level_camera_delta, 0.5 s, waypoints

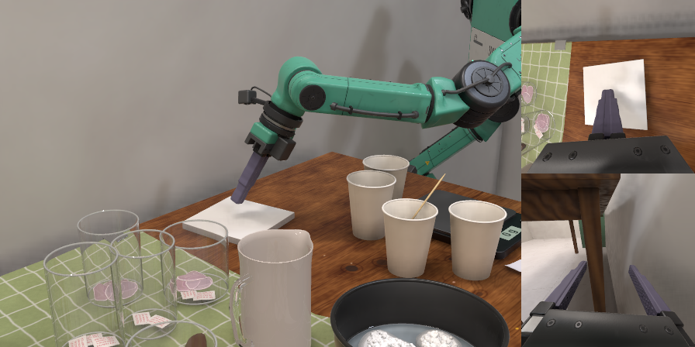R 268 692 1543, -75 7 -66, -65 12 75, 80. L -44 443 1094, -46 89 1, 51 26 82, 0. Camera 1244, -1 35 94, 100 2 0

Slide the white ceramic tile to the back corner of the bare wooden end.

R500500500500500500500 L496507502500500500500
